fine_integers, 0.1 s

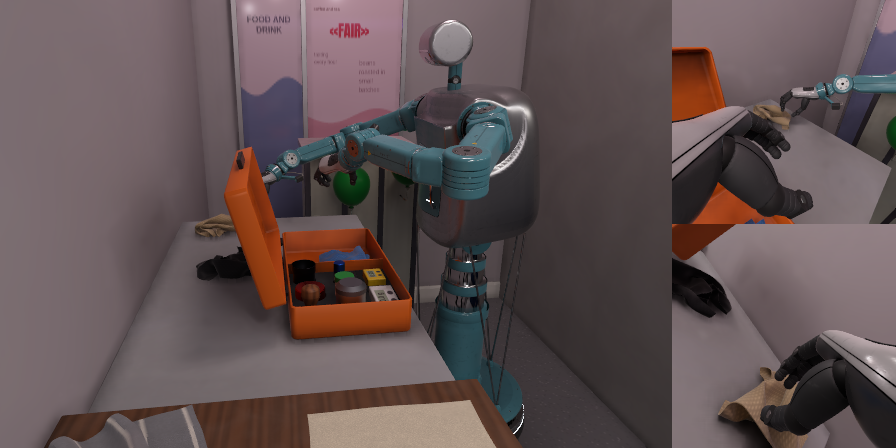R 678 -204 871, 35 25 -91, 73 53 42, 34, tips 15 23 124, 21 71 125, 4 72 125. L 421 84 1023, -31 -64 -71, -90 43 0, 55, tips 15 -12 124, 21 -82 126, 4 -82 125. Base. Camera 620 1407 1340, -13 -94 -31, -99 14 0
67781,-20417,87100,13113,25702,5710,3379,1514,2260,12419,2149,7114,12523,418,7163,12547,42105,8440,102256,12973,-20454,5328,5541,1512,-1164,12445,2092,-8179,12568,386,-8231,12534,0,0,0

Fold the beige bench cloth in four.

67788,-20516,86709,13285,25486,5828,3846,1514,1860,12419,2149,7514,12523,418,7563,12547,42109,8444,102259,12974,-20454,5328,5558,1516,-1151,12445,2088,-8198,12569,390,-8236,12529,3,-3,-1
